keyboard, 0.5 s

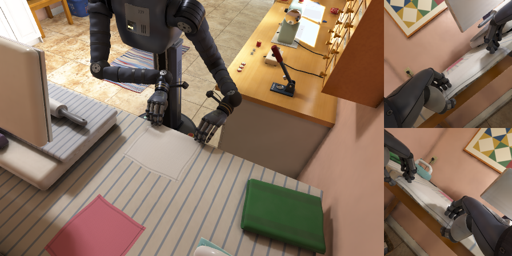R -106 724 711, -7 76 -64, -8 -64 -76, 30, tips 15 24 124, 21 69 125, 4 69 125, -12 70 122, -28 72 109. L 65 723 628, -40 77 -50, 48 64 60, 30, tips 15 -25 125, 21 -69 126, 4 -70 125, -12 -70 122, -28 -72 109. Camera 723, 3 73 69, 100 -4 0

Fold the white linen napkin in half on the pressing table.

R> a6 f1 s14 z11 thumb 1 -3 0 index 0 3 0 middle 0 3 0 ring 0 1 0 little 0 3 0 L> a8 f1 s16 z11 thumb 0 4 0 index 0 -4 0 middle 0 -2 0 ring 0 -3 0 little 0 -4 0
